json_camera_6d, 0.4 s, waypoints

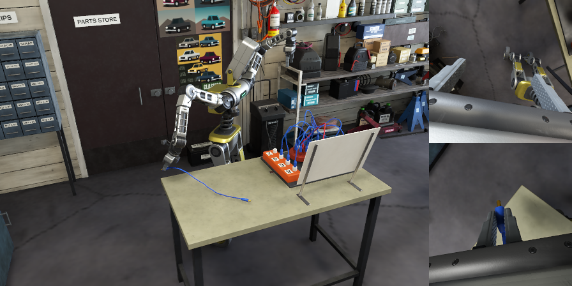R -283 142 2007, -44 71 55, 34 -44 83, 14. L 534 -570 2475, 4 89 45, -42 42 -80, 110. Base. Camera 1151, -4 -89 -45
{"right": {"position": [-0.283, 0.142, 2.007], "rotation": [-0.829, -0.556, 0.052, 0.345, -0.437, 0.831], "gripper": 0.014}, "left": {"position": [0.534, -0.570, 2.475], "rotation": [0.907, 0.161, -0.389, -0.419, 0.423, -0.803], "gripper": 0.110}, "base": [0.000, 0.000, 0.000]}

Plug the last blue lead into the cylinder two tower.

{"right": {"position": [-0.152, 0.086, 2.070], "rotation": [-0.847, -0.530, 0.035, 0.409, -0.609, 0.680], "gripper": 0.000}, "left": {"position": [0.534, -0.570, 2.475], "rotation": [0.907, 0.161, -0.389, -0.419, 0.424, -0.803], "gripper": 0.110}, "base": [-0.001, 0.000, 0.000]}
